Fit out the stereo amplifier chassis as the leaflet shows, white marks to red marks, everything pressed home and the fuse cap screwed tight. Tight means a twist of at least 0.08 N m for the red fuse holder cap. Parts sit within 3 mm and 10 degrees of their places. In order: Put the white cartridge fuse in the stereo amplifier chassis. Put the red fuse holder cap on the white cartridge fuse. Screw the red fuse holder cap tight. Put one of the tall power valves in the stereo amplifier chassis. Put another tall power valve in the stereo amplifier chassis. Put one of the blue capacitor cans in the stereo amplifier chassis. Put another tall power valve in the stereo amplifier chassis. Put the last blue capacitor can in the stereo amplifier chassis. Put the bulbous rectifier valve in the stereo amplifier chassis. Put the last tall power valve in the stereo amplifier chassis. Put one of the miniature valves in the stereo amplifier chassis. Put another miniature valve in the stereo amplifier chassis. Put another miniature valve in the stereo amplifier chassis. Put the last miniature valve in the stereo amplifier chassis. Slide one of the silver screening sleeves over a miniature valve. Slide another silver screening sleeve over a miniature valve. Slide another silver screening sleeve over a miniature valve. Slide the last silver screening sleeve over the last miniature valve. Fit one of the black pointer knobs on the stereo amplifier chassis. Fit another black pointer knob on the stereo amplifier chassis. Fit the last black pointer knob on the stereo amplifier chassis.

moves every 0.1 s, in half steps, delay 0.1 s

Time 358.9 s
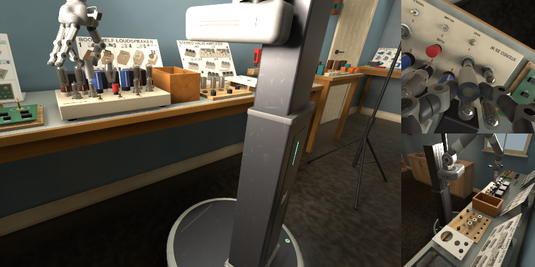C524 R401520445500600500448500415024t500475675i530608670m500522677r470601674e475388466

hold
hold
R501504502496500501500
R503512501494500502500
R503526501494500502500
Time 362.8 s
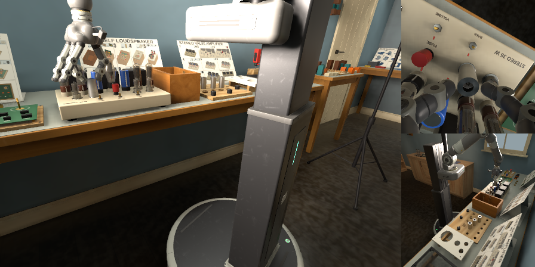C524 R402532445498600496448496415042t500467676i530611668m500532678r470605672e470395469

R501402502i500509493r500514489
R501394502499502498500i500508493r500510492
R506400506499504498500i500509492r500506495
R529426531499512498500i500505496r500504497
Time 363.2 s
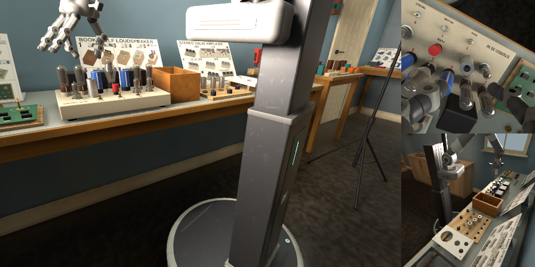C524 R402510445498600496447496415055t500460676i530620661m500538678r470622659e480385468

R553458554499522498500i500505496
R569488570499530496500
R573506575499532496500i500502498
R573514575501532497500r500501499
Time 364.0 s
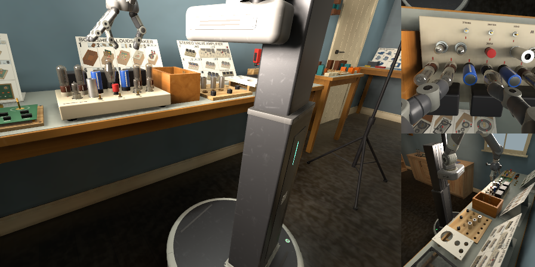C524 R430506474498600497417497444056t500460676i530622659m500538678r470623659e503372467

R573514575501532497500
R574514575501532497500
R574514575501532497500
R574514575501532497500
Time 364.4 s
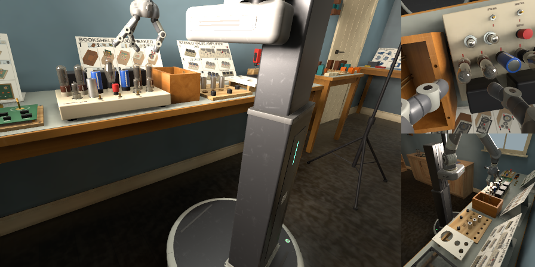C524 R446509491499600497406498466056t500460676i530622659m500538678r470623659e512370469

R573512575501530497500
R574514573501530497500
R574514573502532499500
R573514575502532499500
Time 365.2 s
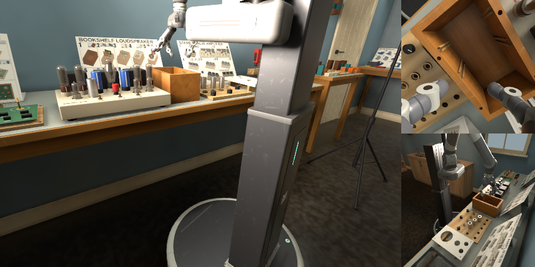C524 R478515525500600499401500513056t500460676i530622659m500538678r470623659e523372477

R574514575502532499500
R573514575502530499500
R573516575501530497500
R571522572501530497500
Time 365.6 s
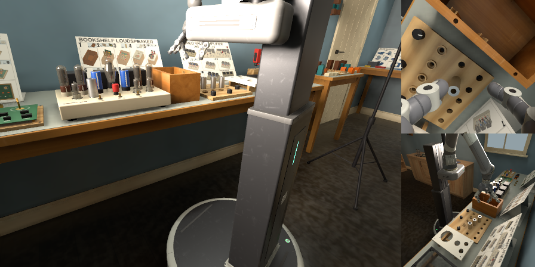C524 R494518541500600499407500537056t500460676i530622659m500538678r470622659e529376484

R563536566502528499500
R544562545502520499500
R521584520502510499500
R506580506
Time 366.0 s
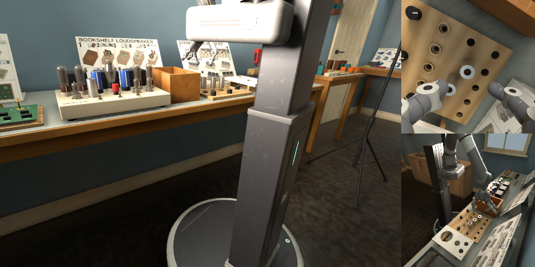C524 R506529554500600499415501553056t500460676i530622659m500538678r470622659e533384494

R500560500
R499530498
hold
hold
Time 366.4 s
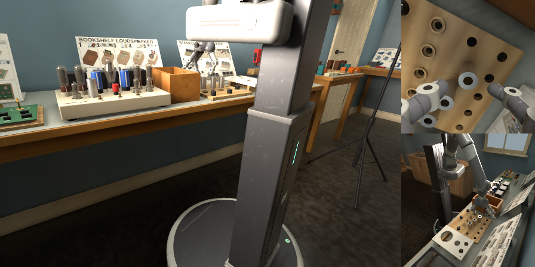C524 R507540554500600499415500553056t500460676i530622659m500538678r470622659e531392501

R497500499
hold
hold
R499510498t500505500i500503498m500495500r500502498
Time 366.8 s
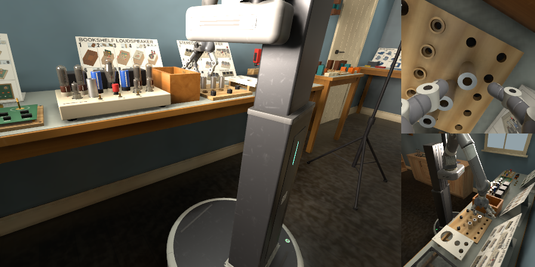C524 R506540554500600500415500553056t500460676i530622659m500538678r470622659e531391501

R499522498
R500530500m500495500
R500530500t500501500m500499500
R502522499t500507499i500498502m500489498r500502498
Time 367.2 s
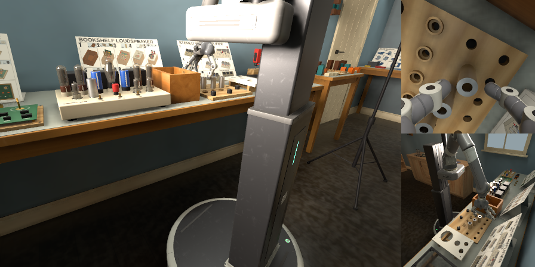C524 R506545554500600500415500553047t500464676i530624657m500534678r470621660e530394503

R502514499t500502500i500501500m500498500r500503497
Rt500507499i500498502m500490498r500502498
Rt500500501i500501499m500503501r500505496
hold
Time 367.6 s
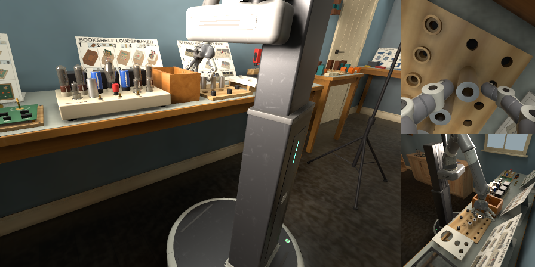C524 R506548554500600500415500553038t500467675i530624657m500529677r470620661e530396504

Ri500503497
Rt500504500m500496500
Rt500506500m500495500
hold
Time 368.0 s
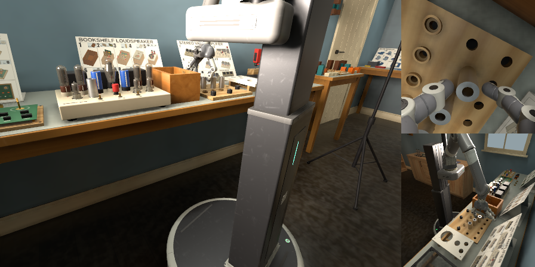C524 R506548554500600500415500553037t500468676i530622660m500529678r470625657e530396504

Rt500505500i500503497m500496500
R498500501t500505500m500496500
Rt500501500m500499500
Rt500512496i500501499m500482494r500496503
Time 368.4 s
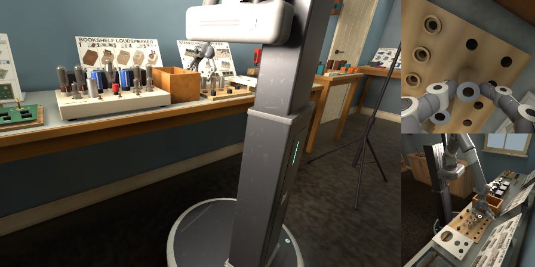C524 R506548554500600500415500553029t500473676i530621660m500525678r470625656e530396504

Rt500523490i500498502m500465484r500493506
Rt500532484i500494504m500453473r500493506
Ri500492506m500455474r500492506
Rt500531485i500492506m500454474r500492506
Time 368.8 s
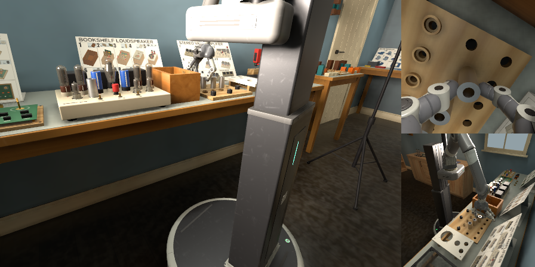C524 R506548554500600500415500553025t500476675i530616664m500523677r470619662e530396504

Rt500530486i500496503r500492506
Rm500453474r500492505
Ri500500499r500492505
R499498498i500499500r500492505
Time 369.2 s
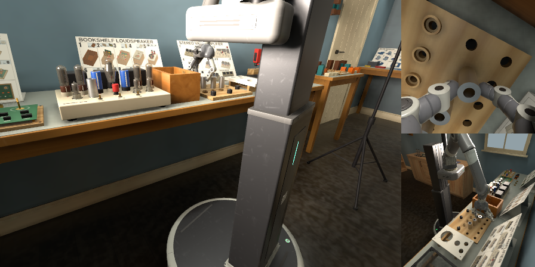C524 R506548554500600500415500553024t500476675i530609670m500524677r470609669e530396504

R500496500r500492505
R500490500i500494503r500492505
R500470500i500493504r500494503
R500448500
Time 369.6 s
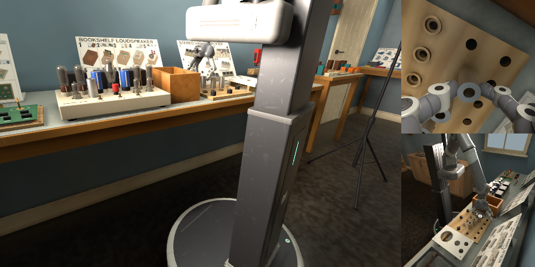C524 R506546554500600500415500553024t500476675i530605672m500524677r470600674e530395504

R502422499i500494503
R502402499r500498500
R499390498e520444443
R494392494498498501500i500497501r500497501
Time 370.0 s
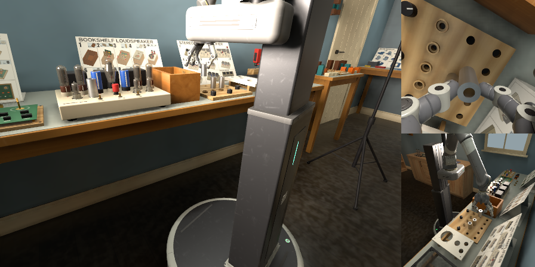C524 R506527554500600501415500553024t500476675i530598675m500524677r470596676e532386495

R473410475498488501500
R449432451497480499500
R431460434497472499500
R424478426500468500500
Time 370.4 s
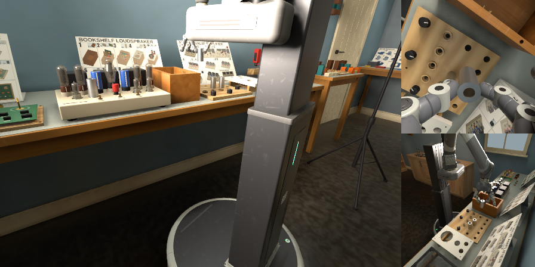C524 R499509546500600500410500544024t500476675i530595676m500524677r470594676e533375482

R421488423498466501500
R420488421498466501500
R420488421498466501500
R420488421500466500500
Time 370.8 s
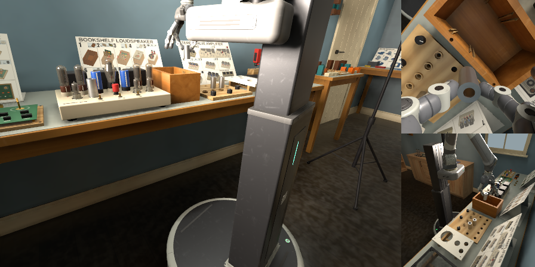C524 R481506529500600500402500519024t500476675i530595676m500524677r470594676e527370474

R421488423500468500500
R421488423498468501500
R421488424498466501500
R422488422498466501500e480500490
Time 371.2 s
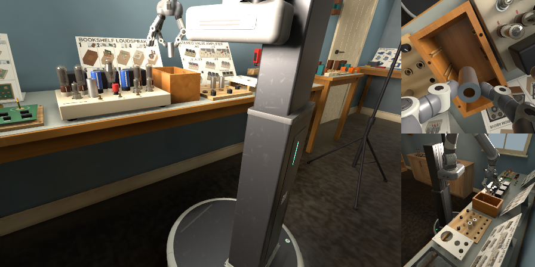C524 R464504512500600500400500493024t500476675i530595676m500524677r470594676e522367467

R422488420498466501500
R421488423498466501500
R421488424500466500500
R421488423500466500500
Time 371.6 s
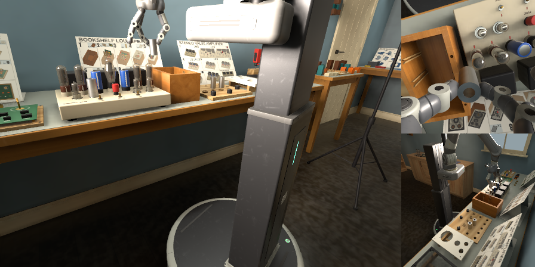C524 R447501494501600500405501467024t500476675i530595676m500524677r470594676e516367465

R421488423498468501500
R421488423499468503500
R421488423499466503500
R421488423498466501500
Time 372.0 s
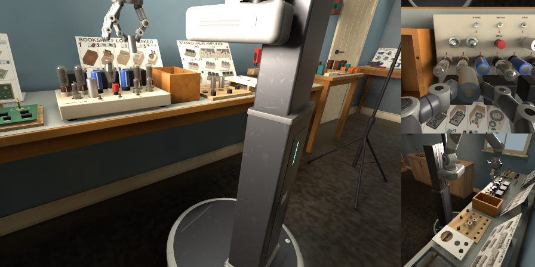C524 R430499477500600500417500444024t500476675i530595676m500524677r470594676e508369464

R421488423500466500500
R421490423501466502500e449524506
R422488422499466503500
R422488422498468501500
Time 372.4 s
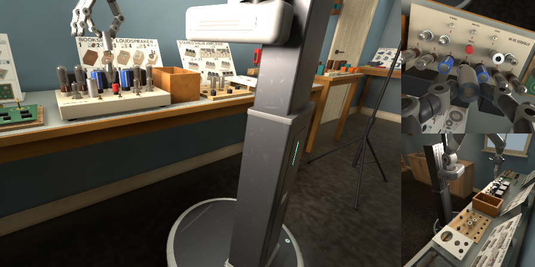C524 R412496459500600500434500425024t500476675i530595676m500524677r470594676e497373465

R421488423500468500500
R423494424501468502500
R435522435501472502500
R451556451499478503500
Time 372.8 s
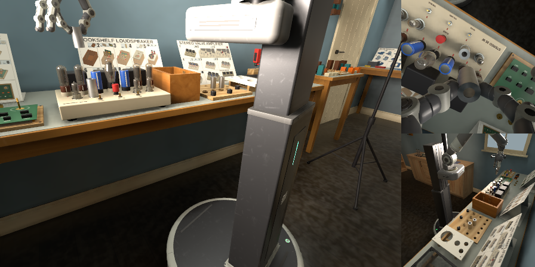C524 R395495442500600500455500411024t500476675i530595676m500524677r470594676e483380463

R471586474499488503500
R491598492
R502588499t500529487i500499500m500453473e468540517
R503564503501500502500
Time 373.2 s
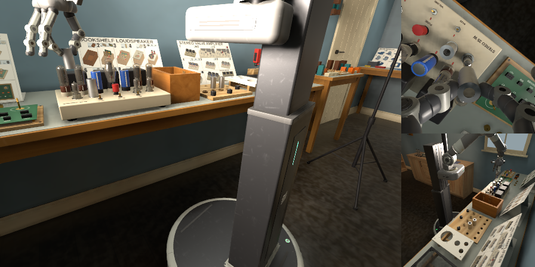C524 R390513437501600500462500408024t500476675i530595676m500524677r470594676e470391463

R503534503
hold
hold
hold
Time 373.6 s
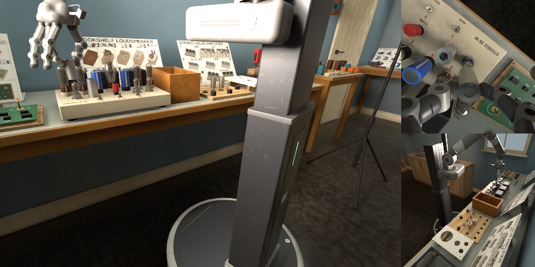C524 R390520437500600500462500408024t500476675i530594676m500524677r470594676e467395465

R501504502496500501500
R501506502494500502500
R503510503494500502500
R503516503494500502500
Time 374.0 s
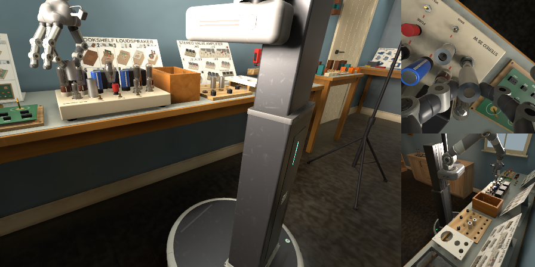C524 R390520437499600498462497408024t500476675i530594676m500524677r470594676e468395466

R501530502
R500540500
R500542500
R500536500
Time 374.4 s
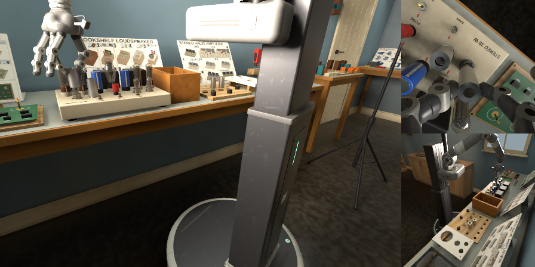C524 R391528437499600495462495408024t500476675i530594676m500524677r470594676e466399468

R500526500
R503518501
R500510500
R500508500
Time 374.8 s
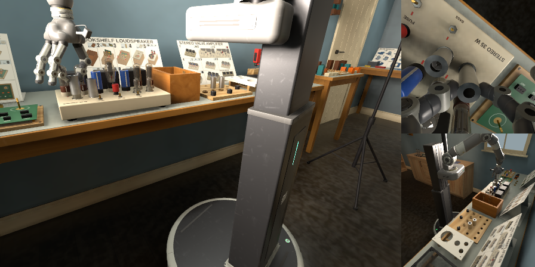C524 R390533437499600496462495408024t500476675i530594676m500523677r470594676e463402468

hold
hold
hold
hold
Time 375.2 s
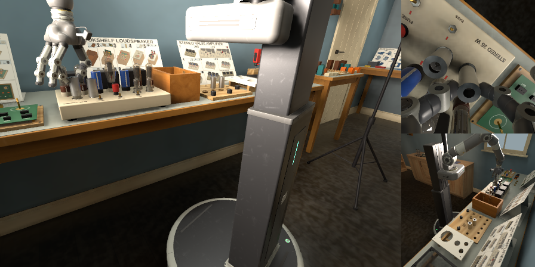C524 R390534437499600495462495408024t500476675i530594676m500523677r470594676e463403468

hold
R500506500
R502514499
R500516500
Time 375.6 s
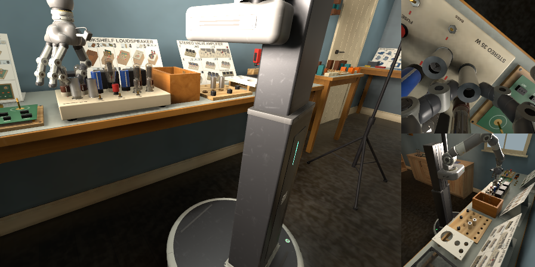C524 R391535437499600495462495408024t500476675i530594676m500523677r470594676e463403468

R500516500
R500516500
R500522500
R501522502
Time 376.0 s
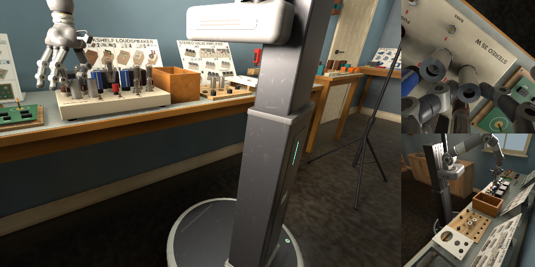C524 R390537437498600495462495408024t500476675i530594676m500523677r470594676e462404468

Rt500531486m500454475
R501508502
R501500502
R501496502
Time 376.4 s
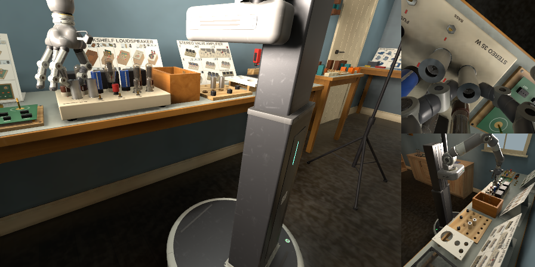C524 R390537437498600495462495408024t500476675i530594676m500523676r470594676e462404468

R501494502
R501494502
hold
R501494502
hold
Rt500524490m500464483
R501496502t500508497m500487496
R501498502t500499500m500501500
Rt500498500m500502500
Rt500497500m500502500
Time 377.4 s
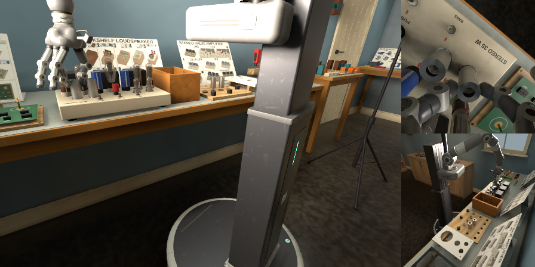C524 R391536437498600495462495408028t500474675i530594676m500525678r470594676e462404468

Rt500496500m500502500
R500494500t500487500i500514493m500512500r500514493
R500470500i500520489m500514500r500520489
R502442499m500511500r500522486
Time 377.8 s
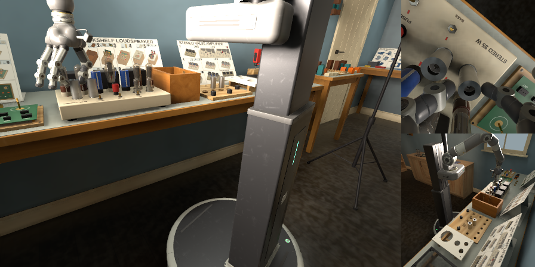C524 R390535438498600495462495408042t500467675i530600673m500532678r470600674e462403468

R502416499t500495500i500515490m500504500r500516489
R500400500i500512491r500512491
R500394500i500510492r500508494e541454497
R506396506499504498500r500505496
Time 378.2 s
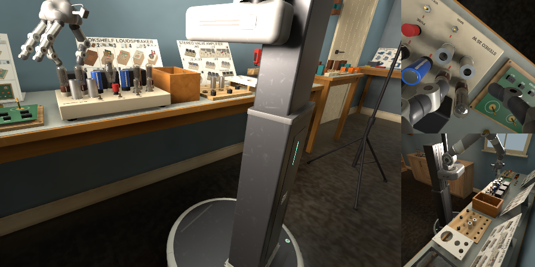C524 R391516437498600496462495408056t500460675i530620661m500539678r470621660e469394467

R528418527499512498500i500503497
R551448549499520498500
R568480562499526498500
R577504570499530496500
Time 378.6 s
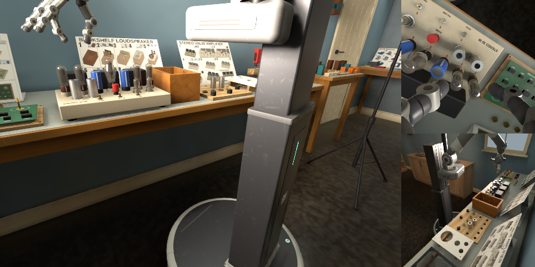C524 R398500445497600496452495412056t500460675i530624657m500539678r470625657e481383467

R580514573501532496500
R580514573501530497500
R580514571499530498500
R580514573499530498500
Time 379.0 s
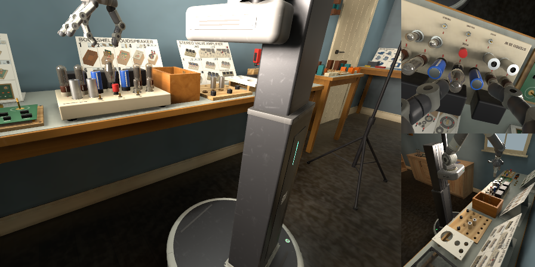C524 R416503461498600496433496426056t500460675i530624657m500539678r470625657e495376469

R578514574501530496500
R580514571501530496500
R580512571501530497500e547488504
R580512573501532497500
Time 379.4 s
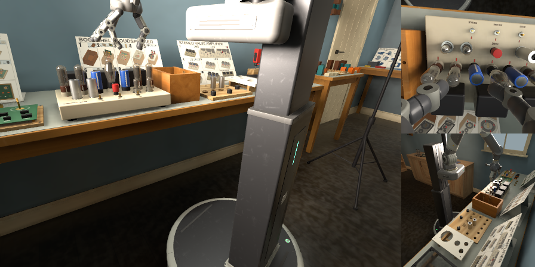C524 R433506477499600497417497444056t500460675i530624657m500539678r470625657e506372469

R580514573501532497500
R578514572501530497500
R580514571501530497500
R580514571499530498500
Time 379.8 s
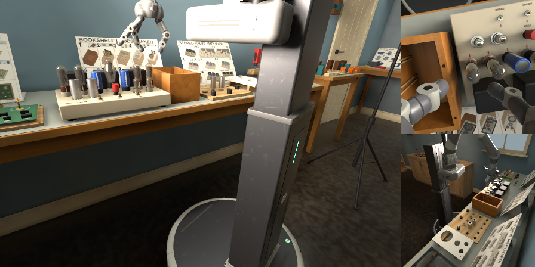C524 R450509493499600497406498465056t500460675i530624657m500539678r470625657e515370470

R580512571500530500500
R580512571502530499500
R580512571501530497500
R578514572501530497500
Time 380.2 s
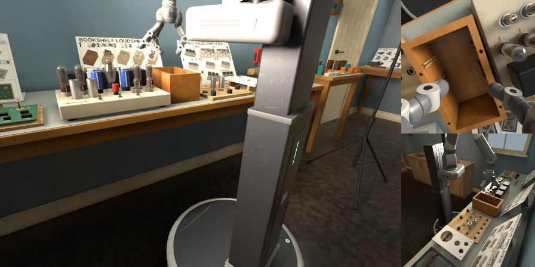C524 R468512509499600497401498488056t500460675i530624657m500539678r470625657e522370472

R578514574501530497500
R580514573501530497500
R580514571501530497500e531514526
R580512571502530499500e531516526
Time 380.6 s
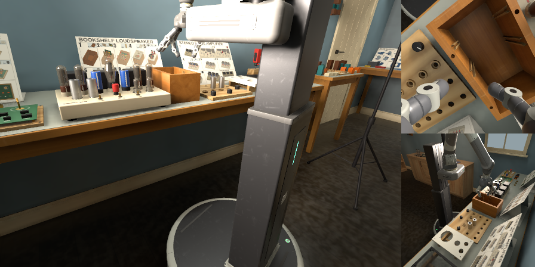C524 R485515525499600498401500511056t500460675i530624657m500539678r470625657e528372477

R580512571502532499500e529516524
R580514571504532499500e526518527
R578514572503530497500
R578514572501530497500
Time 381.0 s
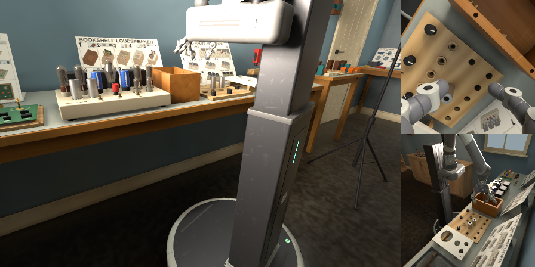C524 R502518541499600499406500534056t500460675i530624657m500539678r470625657e535376483

R578520572502530499500
R573530565502528499500
R552558544502518499500
R526582523502510499500
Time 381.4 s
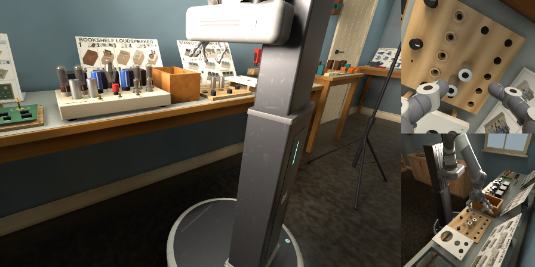C524 R519524556500600499416500554056t500460675i530624657m500539678r470625657e540382491

R509580510
R501560502
R497532497
hold
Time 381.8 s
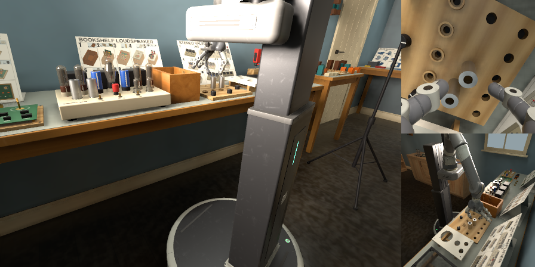C524 R521540558500600499417501556056t500460675i530624657m500539678r470625657e541392501

hold
R500500500
R500502500t500503500m500496500
R499512498t500504500
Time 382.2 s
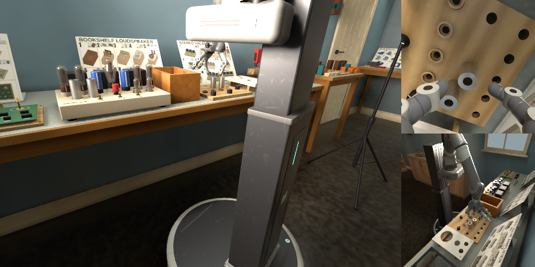C524 R521540558500600500417500556056t500460675i530624657m500539678r470625657e540393501

R499522498m500495500
R500528500t500504500m500495500
R498528501t500502500m500496499
R500522500t500512497i500497503m500481495r500497502
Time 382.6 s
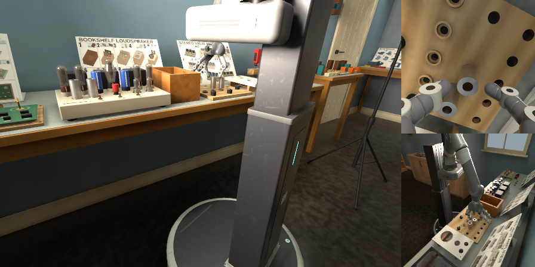C524 R521545558500600500417500556046t500464675i530624657m500533678r470625657e540395503

R500512500t500503500i500500501m500495499r500499500
R500506500t500512498i500496503m500484496r500497503
Rt500496502i500502499m500509503r500503498
Rm500509503
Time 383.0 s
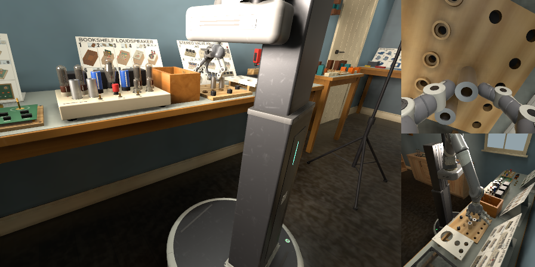C524 R521548558500600500417500556028t500471674i530622659m500523675r470623658e539397505

Rm500512503
Rt500503500m500498501
Rt500505500m500495500
hold
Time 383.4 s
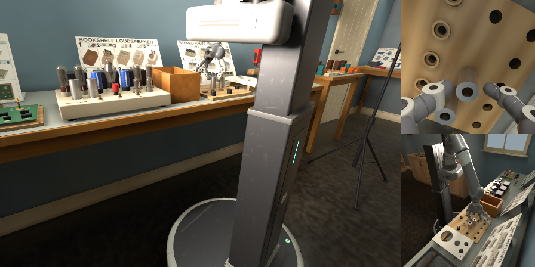C524 R521548558500600500417500556039t500468676i530625657m500531678r470624658e539397505

Rt500505500m500494500
Rt500505500m500495500
Rt500505500m500495500
Rt500505498i500499501m500491497
